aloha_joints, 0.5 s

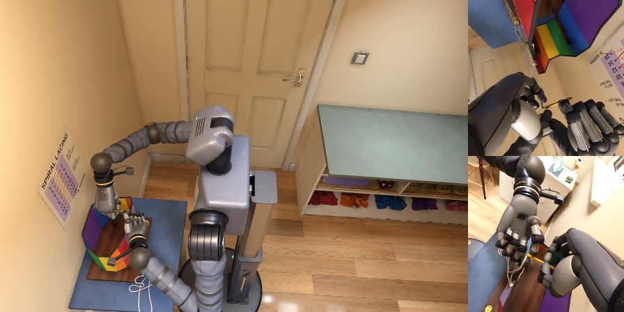R joints 59 20 -57 102 82 -86 -16, 429 23 390, -14 -8 -99, 1 100 -8, 0, tips 18 38 107, 20 52 108, 6 44 68, -10 42 61, -21 40 55. L joints -8 24 -18 130 71 -52 145, 399 12 399, 43 -81 39, 0 43 90, 6, tips 18 -32 107, 18 -62 108, 6 -43 74, -10 -40 66, -22 -39 60. Torso joints 922. Base. Camera 46 649 1600, -4 -61 -79, -100 -3 7
[-0.140, 0.425, -0.313, 2.271, 1.244, -0.905, 2.529, 0.06, 0.018, -0.032, 0.107, 0.018, -0.062, 0.108, 0.006, -0.043, 0.074, -0.010, -0.040, 0.066, -0.022, -0.039, 0.060, 1.031, 0.357, -0.998, 1.788, 1.423, -1.498, -0.272, 0.00, 0.018, 0.038, 0.107, 0.020, 0.052, 0.108, 0.006, 0.044, 0.068, -0.010, 0.042, 0.061, -0.021, 0.040, 0.055, 0.922, 0.000, 0.000, 0.000]

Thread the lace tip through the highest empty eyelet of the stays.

[-0.140, 0.425, -0.313, 2.270, 1.246, -0.904, 2.526, 0.00, 0.018, -0.037, 0.107, 0.019, -0.054, 0.108, 0.006, -0.043, 0.074, -0.010, -0.040, 0.067, -0.021, -0.039, 0.060, 1.030, 0.357, -0.998, 1.788, 1.424, -1.498, -0.273, 0.00, 0.018, 0.040, 0.106, 0.019, 0.049, 0.106, 0.006, 0.044, 0.068, -0.010, 0.042, 0.061, -0.021, 0.040, 0.055, 0.922, 0.000, 0.000, 0.000]
